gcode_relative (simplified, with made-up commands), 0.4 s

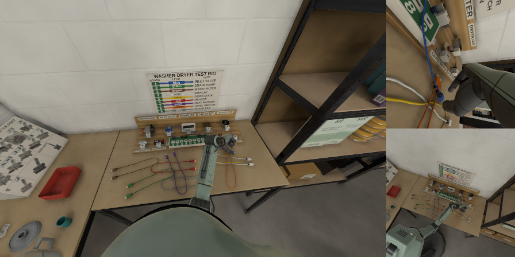R 536 -436 864, -35 -53 -78, 83 -56 1, 14, tips 19 33 149, 20 79 150, 8 53 89, -13 49 80. Base. Head -17 46. Camera 107 -24 1617, 67 -20 -72, -29 -96 0

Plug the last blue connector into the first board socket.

G91 G1 X-3.5 Y-4.1 Z-22.2 A1.7 B-1.1 C0.7 S14.2
